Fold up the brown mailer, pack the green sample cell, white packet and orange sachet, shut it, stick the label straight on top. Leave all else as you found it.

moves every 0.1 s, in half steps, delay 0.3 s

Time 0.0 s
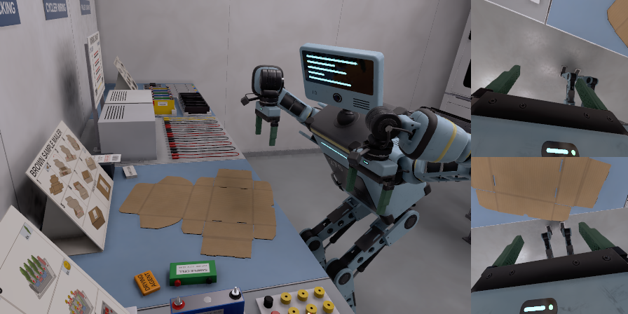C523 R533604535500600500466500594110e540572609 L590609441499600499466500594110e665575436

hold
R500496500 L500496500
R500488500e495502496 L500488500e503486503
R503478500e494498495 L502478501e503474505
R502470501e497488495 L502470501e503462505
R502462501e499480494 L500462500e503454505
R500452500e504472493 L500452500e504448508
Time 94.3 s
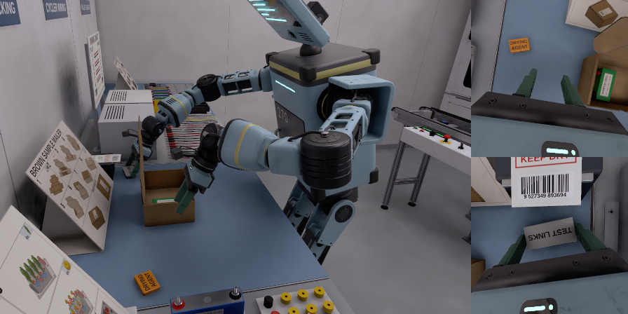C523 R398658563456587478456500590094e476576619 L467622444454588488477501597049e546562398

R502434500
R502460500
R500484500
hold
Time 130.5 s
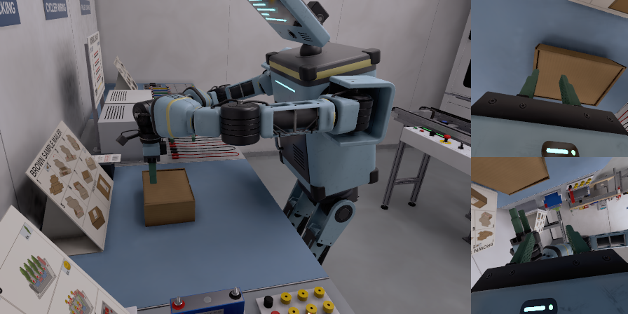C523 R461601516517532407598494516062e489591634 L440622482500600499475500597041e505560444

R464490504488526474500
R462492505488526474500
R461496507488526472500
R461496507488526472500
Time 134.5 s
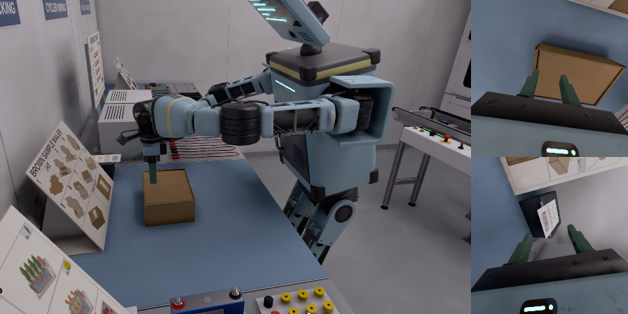C523 R397634564410537478464407491069e488588636 L440622482500600499475500597041e505560444

R480522497494500523500
R473514493496500516495
R469510492
R477502494500500502495
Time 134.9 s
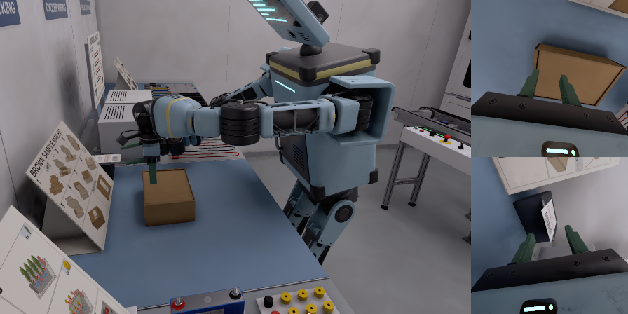C523 R392639563404516478484401497059e492600630 L440622482500600499475500597041e505560444

hold
R500500500500500498495
hold
R500500500500500500495
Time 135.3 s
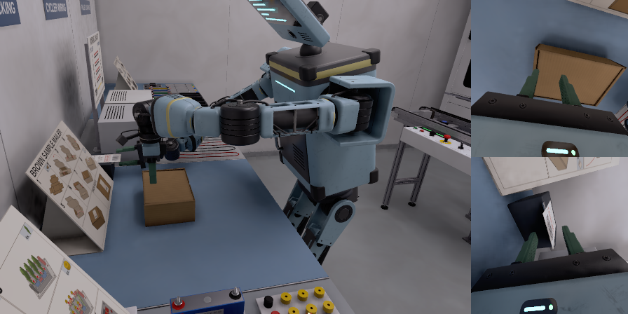C523 R387641562403511477489401498049e491604623 L440622482500600499475501597041e505560444

hold
R500502500500500500495
hold
R502500500500500500495
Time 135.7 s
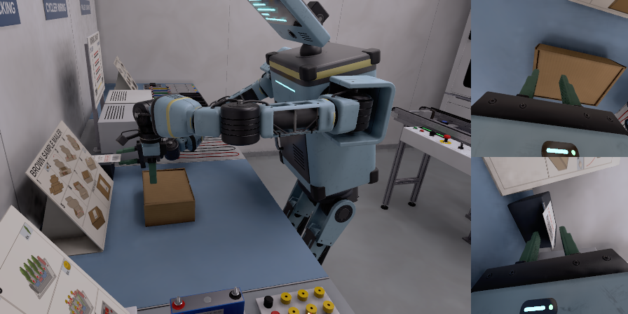C523 R387641562403511477489401498039e491604624 L440622482500600499475500597041e505560444

hold
R500500502500500500495
hold
R500500500500500500495
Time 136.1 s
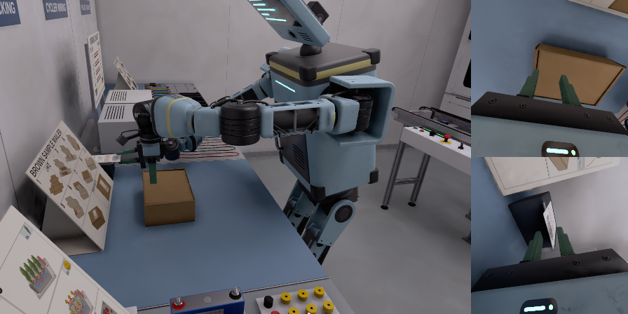C523 R387641562403511477489401498029e491604624 L440622482500600499475500597041e505560444

R500500500
R500500500500500500495
hold
R500500500500500500495
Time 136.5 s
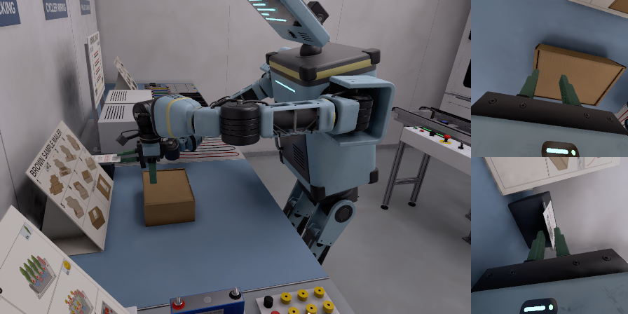C523 R387641562403511477489401498019e491604624 L440622482500600499475500597041e505560444

hold
R500500500500500500497
hold
R500502500500500500497
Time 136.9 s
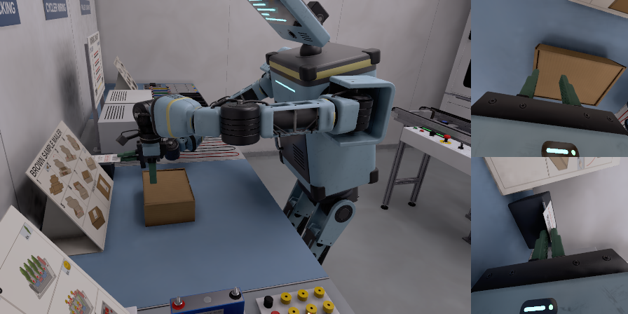C523 R387641562403511477489401498009e491604624 L440622482500600499475500597041e505560444

hold
hold
R500506500
R500488500
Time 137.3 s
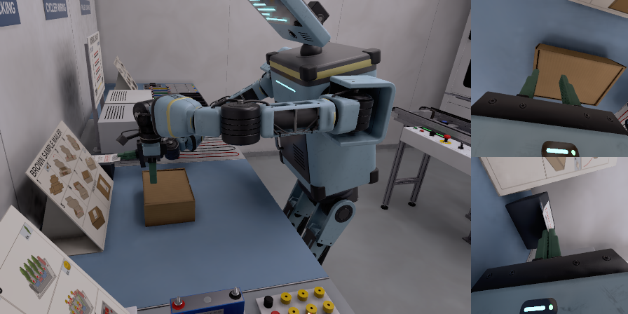C523 R387640562403510477490401498000e491604624 L441622482500600499475500597041e506560444

R500464500e491476520
R500440500e488466526
R502434500e490466526
R502442500
